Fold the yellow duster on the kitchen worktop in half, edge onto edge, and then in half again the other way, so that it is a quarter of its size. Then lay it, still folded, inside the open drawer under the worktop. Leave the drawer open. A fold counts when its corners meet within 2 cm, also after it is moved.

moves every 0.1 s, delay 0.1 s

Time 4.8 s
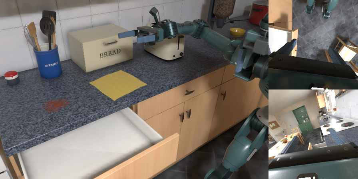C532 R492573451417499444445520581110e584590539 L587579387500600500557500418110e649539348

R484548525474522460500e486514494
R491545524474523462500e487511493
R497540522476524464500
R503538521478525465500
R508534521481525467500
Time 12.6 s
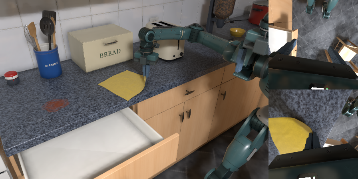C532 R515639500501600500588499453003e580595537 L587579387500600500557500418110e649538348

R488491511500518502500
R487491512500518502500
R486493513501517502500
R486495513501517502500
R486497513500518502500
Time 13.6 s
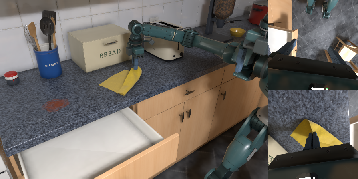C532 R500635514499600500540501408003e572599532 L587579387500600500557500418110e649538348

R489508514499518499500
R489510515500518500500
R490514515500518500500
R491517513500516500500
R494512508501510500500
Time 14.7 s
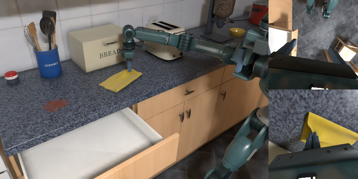C532 R493643523500600500501500400003e567603527 L587579387500600500557500418110e649538348

R484503515501491505500
R484508514502491505500
R489511511502493504500
R495508506
R498503503
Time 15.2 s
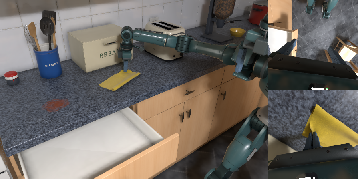C532 R487647529493600502514503401003e565605524 L587579387500600500557500418110e649538348

R499500500500500501500
hold
hold
hold
R499500503501499500500
R498499505503497500533
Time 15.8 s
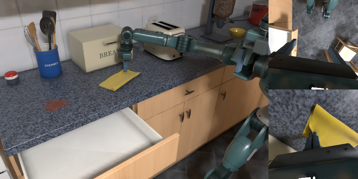C532 R486647529492600502514503401003e565605525 L587579387500600500557500418110e649538348

R499499504505498501500
R500498501506499502500
hold
R499500501502500501506
R499501507506501502500
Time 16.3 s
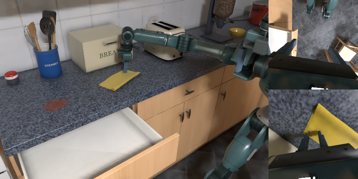C532 R486646530490599509517510402035e566604525 L587579387500600500557500418110e649538348

R499500512511501504492
R498499514512500504500
R497500514510500503496
R497500514507500502500
R498500514505500502500
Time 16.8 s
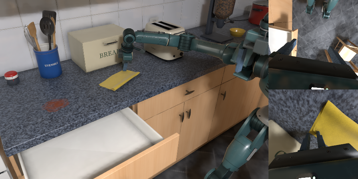C532 R485646536484596525515527405022e568603528 L587579387500600500557500418110e649538348

R498501513503500501500
R499501509
R499494502
R500486495500500500504
R500484485498500499500
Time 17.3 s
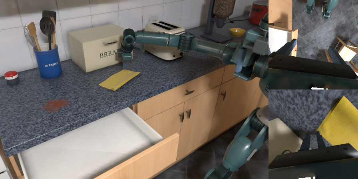C532 R484646542483594529515532406022e568603528 L587579387500600500557500418110e649538348

R499487478495500498509
R497492473492500496500
R496496471491500494500e483502482
R497498481
R499499494498500499500
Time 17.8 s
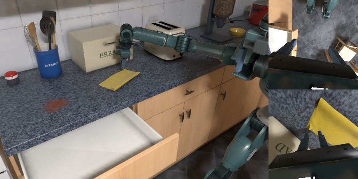C532 R483640530488597520516521404033e563604522 L587579387500600500557500418110e649538348

R500500500
hold
R499499498
R498492490
R496487480
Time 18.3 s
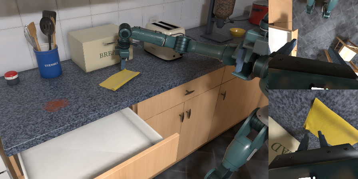C532 R483639528489598518517519403033e561604521 L587579387500600500557500418110e649538348

R494494469498500499500
R492505462495500497500
R490510457494500496500
R490510453493500496500
R490507452493500496500
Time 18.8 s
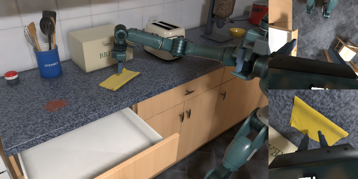C532 R479638511493599512517513402033e555605512 L587579387500600500557500418110e649538348

R490504453494501497500
R490502454495500497500
R492503459496500497500
R495510474497500498500
R497517488
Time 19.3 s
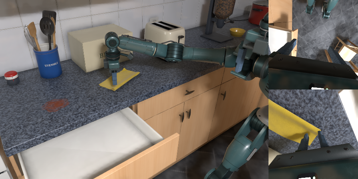C532 R475640486500600502517502402033e547605494 L587579387500600500557500418110e649538348

R499513497
hold
hold
hold
hold
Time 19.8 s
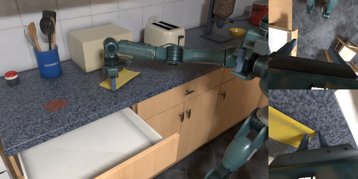C532 R474645482500600501517501402033e547606493 L587579387500600500557500418110e649538348

R500500500
R502496507
R505489519
R508486531500500501495
R511488538502500502500
R512493543503500502493
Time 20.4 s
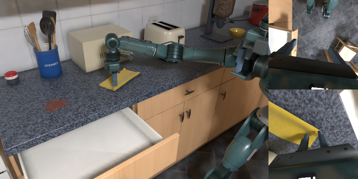C532 R476641490499600501517501402028e548606498 L587579387500600500557500418110e649538348

R513497545503500502500e518497534
R514499546503500503495e521499535
R515501545504500503500e522498533
R514503542503500502496e520498527
R512505539502500502500e518496523
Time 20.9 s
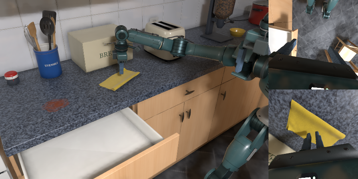C532 R483640514494600507517508402016e558605516 L587579387500600500557500418110e649538348

R508510531502500501500
R503516519
R500518509
R500514503
R500508501
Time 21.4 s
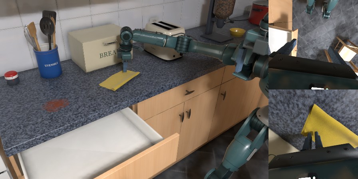C532 R486646528493599509517510402012e564605524 L587579387500600500557500418110e649538348

R500504500
hold
hold
hold
R500501503499500500513
R499502506498500500524
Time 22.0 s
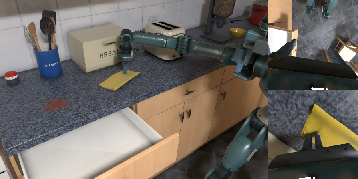C532 R486648528493599509517510402012e564605524 L587579387500600500557500418110e649538348

R499502507497500500500
R499502506496500499500
R499503503496499499500
R499503501496499499500
R500504501496500499500
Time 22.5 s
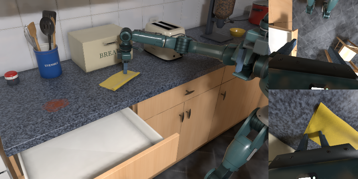C532 R486649531494600503517504402036e563605523 L587579387500600500557500418110e649538348

R500504501496500499500
hold
R499504500499500500500
hold
R500503500
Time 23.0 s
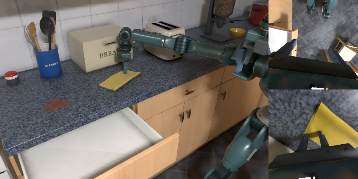C532 R486649531495600498518499402036e562605521 L587579387500600500557500418110e649538348

R500495496
R499487490
R497483481
R496484477
R496491484
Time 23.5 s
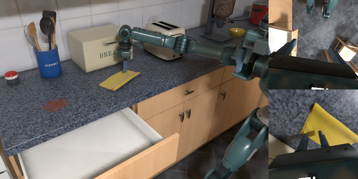C532 R485644527495600497518498402036e562605521 L587579387500600500557500418110e649538348

hold
hold
hold
R496497482500501499500
R491494464500501498500
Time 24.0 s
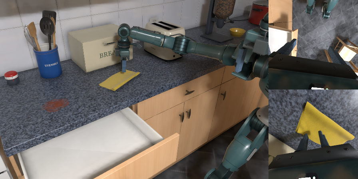C532 R484642522495600497517498402036e560605519 L587579387500600500557500418110e649538348

R489494455501501498500
R489496455501501498497
R489499454501501498500
R488501454501501498500
R489503457501501498500
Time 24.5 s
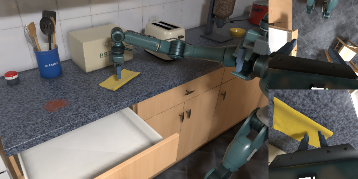C532 R479639498498600499515499401033e552606507 L587579387500600500557500418110e649538348

R491505461
R494511473500501499500
R496516486
R498513495
hold
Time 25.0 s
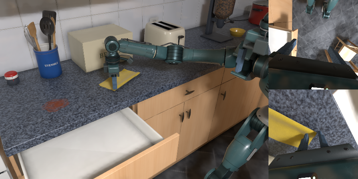C532 R475644483501600500514500401033e547607495 L587579387500600500557500418110e649538348

hold
hold
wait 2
R500501501
R500503501
R499505501
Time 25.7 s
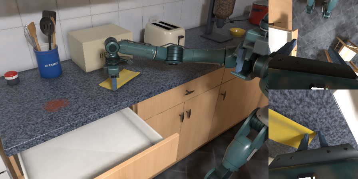C532 R475645483500600500514500401033e547607495 L587579387500600500557500418110e649538348

R499505500
R500506499
R500506500
R500506501
R500505500
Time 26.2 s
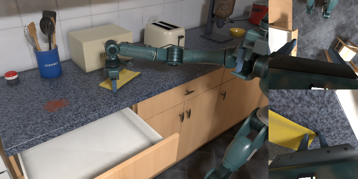C532 R475648483500600500514500401033e548609495 L587579387500600500557500418110e649538348

R500500500
hold
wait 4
R500502500
R500503500
hold
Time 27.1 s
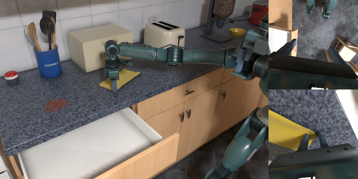C532 R475648483500600500514500401033e548609495 L587579387500600500557500418110e649538348

R500503500500500500500
hold
hold
R500503499500500500492
R500503498500500500484
R501503497
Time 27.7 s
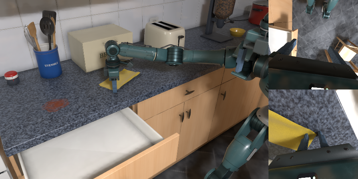C532 R475648483499600500514500401033e548609496 L587579387500600500557500418110e649538348

R501503497499500499490
R500503497499500499491
R500503497500499499493
R500503497
R500503497500500500495
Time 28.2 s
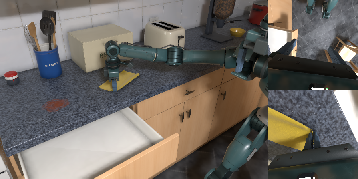C532 R475648482500600500514500401004e548609495 L587579387500600500557500418110e649538348

hold
hold
hold
R500494505499507500500
R499486510499514500500
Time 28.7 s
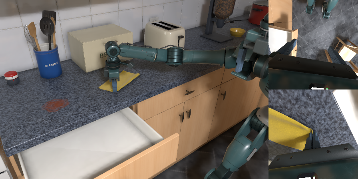C532 R475648481499600500513500401002e548610495 L587579387500600500557500418110e649538348

R499482513500517500500
R501483512500517500500
R501485513500516501500
R502487514500517501500
R503488514500517500500
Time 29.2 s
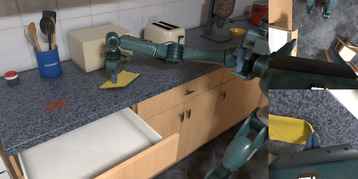C532 R475640488499600500482499402002e548606497 L587579387500600500557500418110e649538348

R504490515500517500500
R505492516500516500500
R506494517500516500500
R507495517500517500500
R508496516500517500500
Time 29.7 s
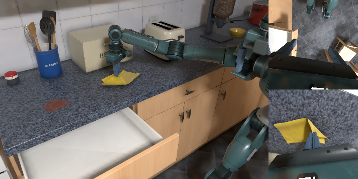C532 R478635497498600500452499412002e550604501 L587579387500600500557500418110e649538348

R509497515500517500500
R510499515500516500500
R510499514499516500500
R510499512499516500500
R506500508500510500500
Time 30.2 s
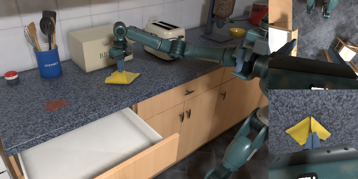C532 R483634505498600500427498431002e554606509 L587579387500600500557500418110e649538348

hold
R500500500
hold
hold
R506504511500508499500
R513508522500516498500
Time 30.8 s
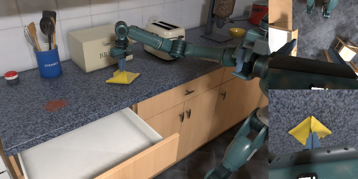C532 R484634507498600500423498436002e555607511 L587579387500600500557500418110e649538348

R518511526500518498500e519500525
R520514523501517497500
R519516517501515498500
R516516513500512499500
R513516510500509499500
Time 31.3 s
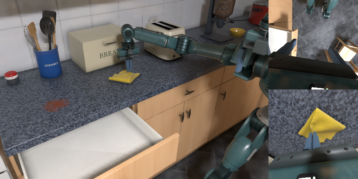C532 R494642518502600501407502463002e564607523 L587579387500600500557500418110e649538348

R510514507500507499500
R505509503
hold
hold
hold
R504499502
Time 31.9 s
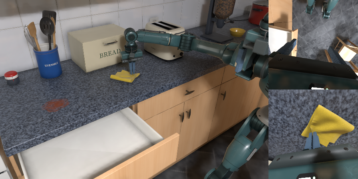C532 R497647521503600501404503471002e569604529 L587579387500600500557500418110e649538348

R508498503501499500500
R510497504501498500500
R509498503
R505499501
hold
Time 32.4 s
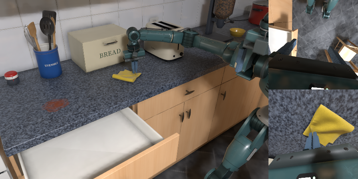C532 R501646523503600502405504469002e573599532 L587579387500600500557500418110e649538348

hold
hold
hold
R502499501500499500515
R504498502500499500531
R506497502
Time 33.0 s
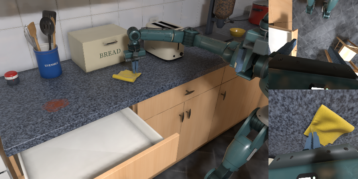C532 R501646523503600501405504468008e574599533 L587579387500600500557500418110e649538348

R506497501500500500518
R504498502
R504499502
R508500503
R513500504
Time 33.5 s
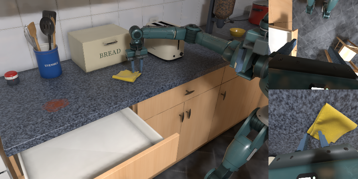C532 R504645524503600502405504468035e577595534 L587579387500600500557500418110e649538348

R514501505
R512503505
R509505503
R506507502
R503507501
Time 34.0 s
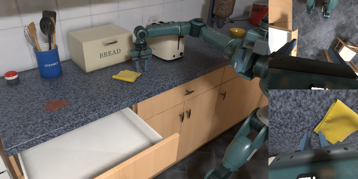C532 R510646526503600502405504468035e583587537 L587579387500600500557500418110e649538348

R501506501
R501505500
hold
hold
R500498500
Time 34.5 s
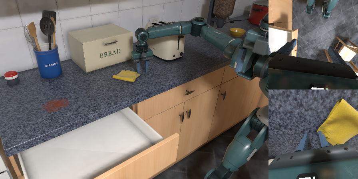C532 R512649526503600501405504468035e584586538 L587579387500600500557500418110e649538348

R500490500
R498481500500499500500
R490478501500493500500
R483482501499486500500
R479490502499482499500
